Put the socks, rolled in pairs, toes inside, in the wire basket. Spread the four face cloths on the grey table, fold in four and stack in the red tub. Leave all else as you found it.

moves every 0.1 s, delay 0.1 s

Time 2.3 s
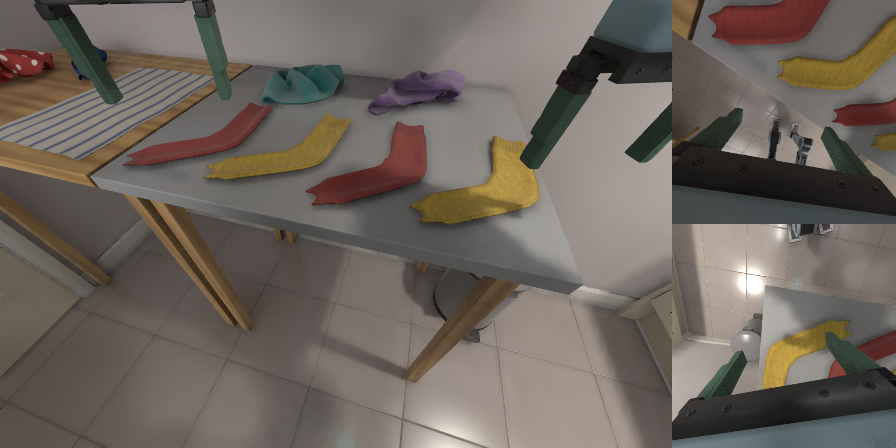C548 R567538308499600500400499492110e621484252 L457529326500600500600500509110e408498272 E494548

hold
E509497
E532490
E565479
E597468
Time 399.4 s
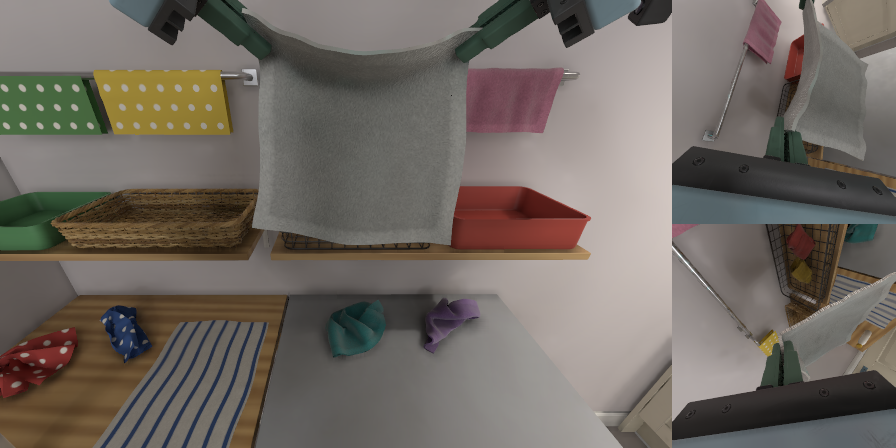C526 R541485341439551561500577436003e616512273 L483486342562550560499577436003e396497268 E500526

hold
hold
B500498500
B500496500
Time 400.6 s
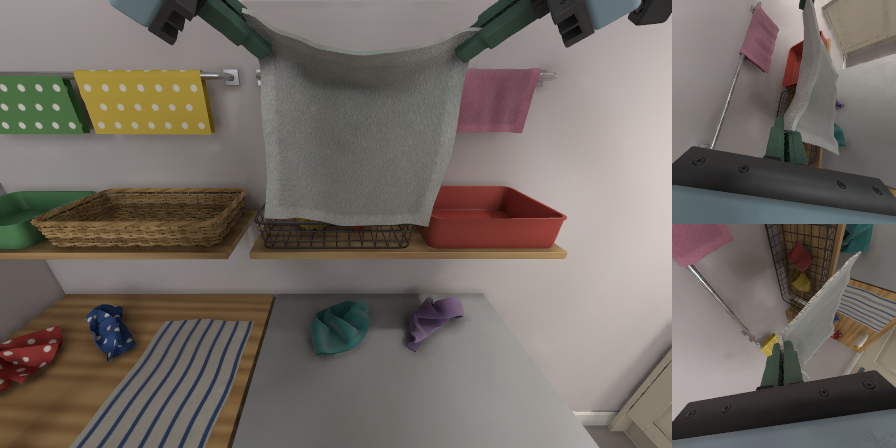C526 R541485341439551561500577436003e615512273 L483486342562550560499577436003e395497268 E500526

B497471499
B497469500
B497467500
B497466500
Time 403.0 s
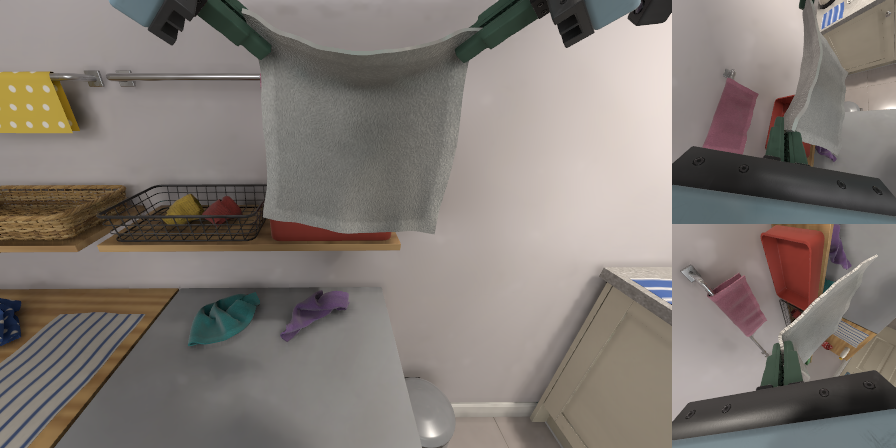C526 R541486341439551561500577436003e615512273 L483486342562550560499577436003e395497268 E500526

B499489499
B499492499
B499495500
hold
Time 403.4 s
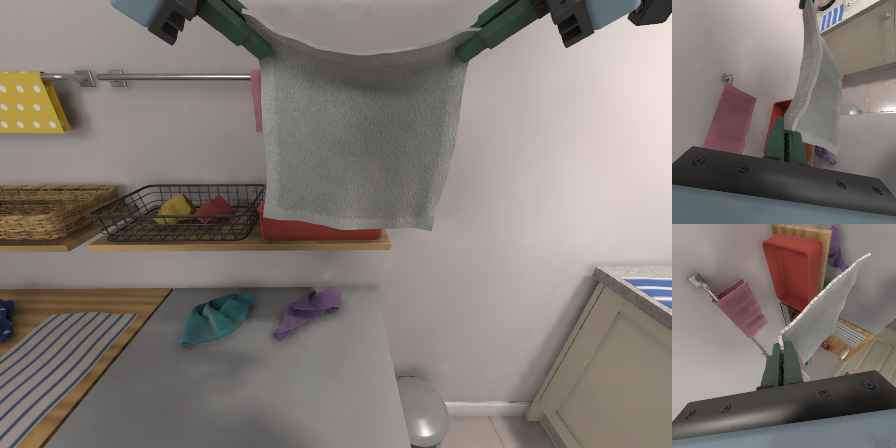C526 R541486341439551561500577436003e616512273 L483486342562550560499577436003e396497267 E500526

hold
hold
hold
R501500500
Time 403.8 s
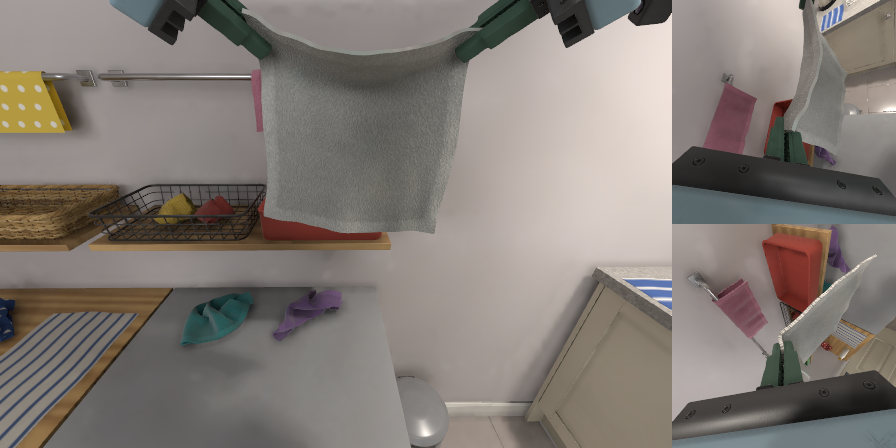C526 R541485341439551561500577436003e616512273 L483486342562550560499577436003e396497268 E500526

hold
hold
hold
hold
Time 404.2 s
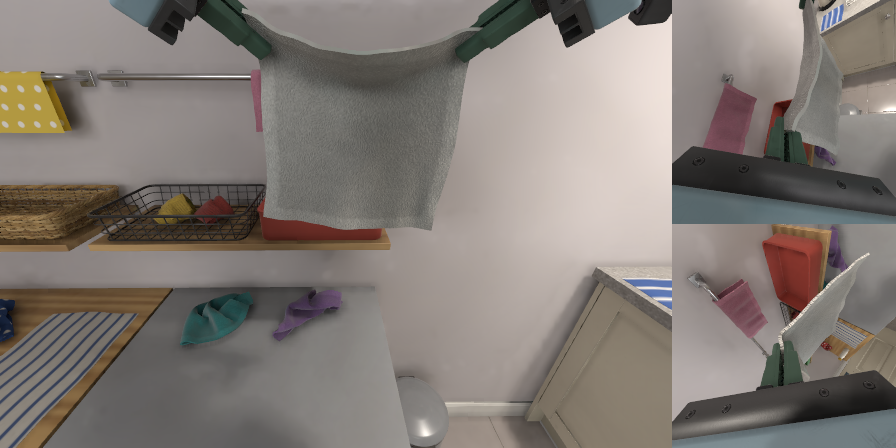C526 R541485341439551561500577436003e616512273 L483486342562550560499577436003e396497268 E500526

E500503
E500521
E500551
E500578
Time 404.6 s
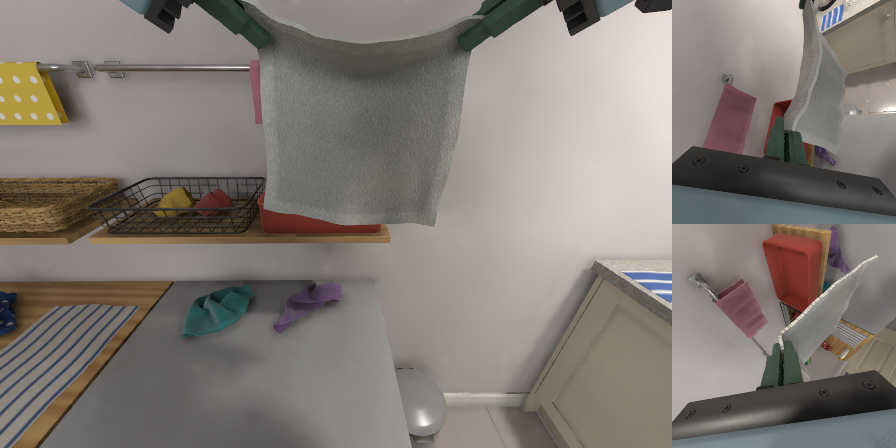C529 R541484342439551561500577436003e616511274 L483485342562550560499577436003e396496268 E500529

E500590
E500578
E500550
hold
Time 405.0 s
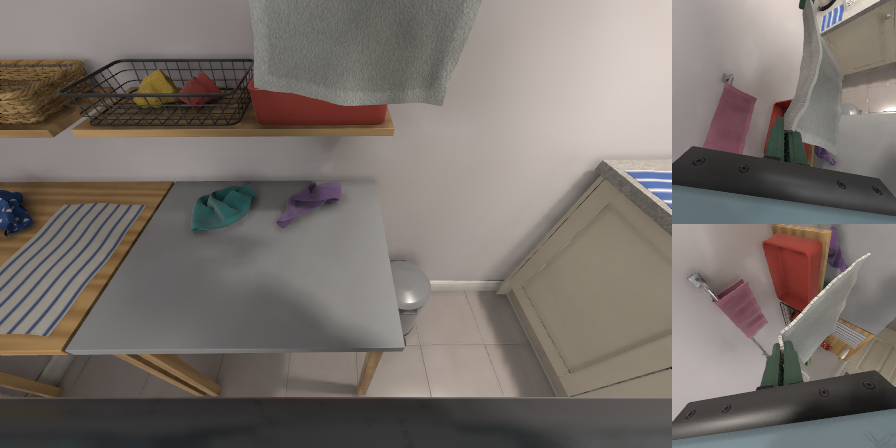C549 R541477345439551561500577436003e616503277 L483477346562550560499577436003e396488271 E500549

hold
hold
hold
hold
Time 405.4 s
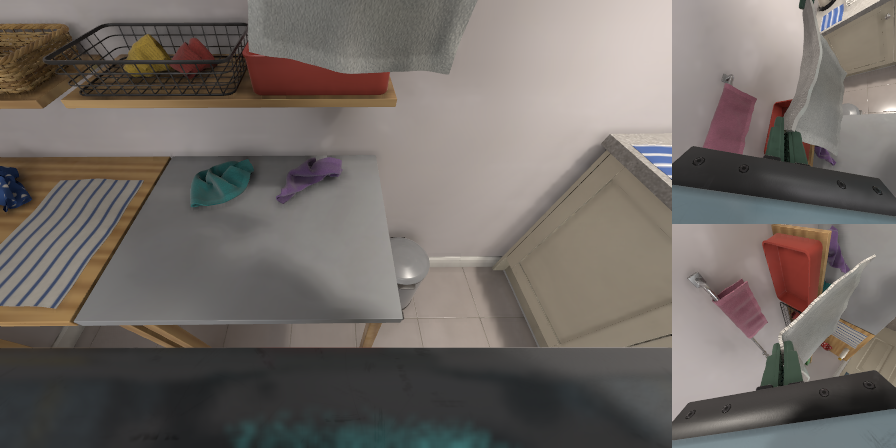C552 R541476346439551560500577436003e616502278 L483476347562550560499577436003e396487272 E500552

hold
hold
hold
hold
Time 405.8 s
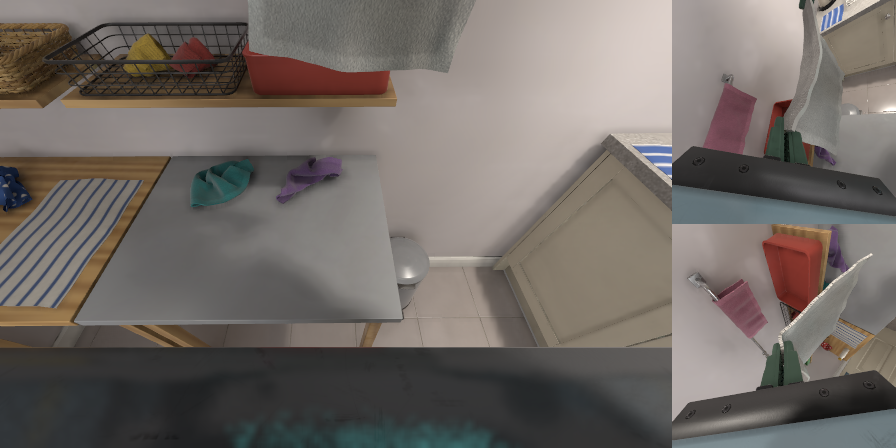C552 R541476346439551560500577436003e616502278 L483476347562550560499577436003e396487272 E500552

R500503501 L500503501
R500507502499500500500 L500507502499500500500e498506505
R500512504498500500500 L499512504498500500500e496511508
R499517506498500500500 L498517506498500500500e495511508
R499522507498500500500 L498521507498500500500
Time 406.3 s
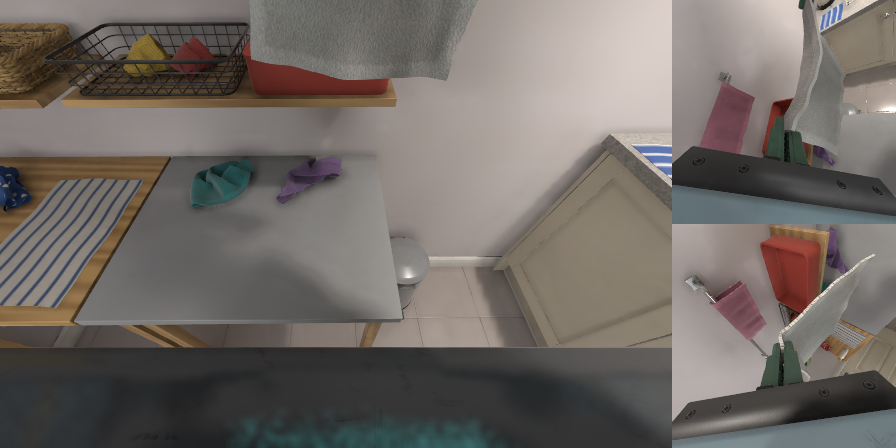C552 R541479347439551560500576435003e617504279 L482479348562551559499576435003e395490274 E500552

R499526508497500500500 L498526508497500500500
R499531509496500500500 L498531509496500500500
R498533510496500500500 L498533510496500500500
R498535510496500500500 L497535510496500500500
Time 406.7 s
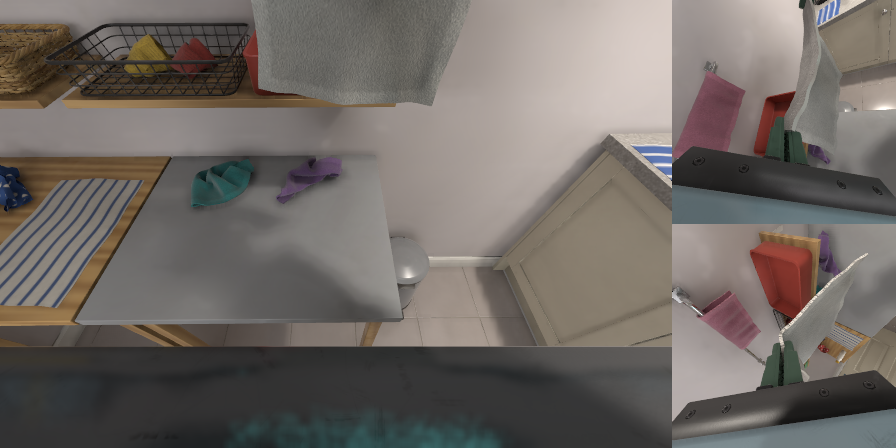C552 R540491351439554558500573432003e619510280 L482491351562553557499574432003e393495277 E500552

R498537510496500500500e506515502 L497537510496500500500
R499538510497500500500e506514501 L497538510496500500500
R499539509497500500500e505515502 L497538510496500500500
R498538509496500500500 L498537509496500500500
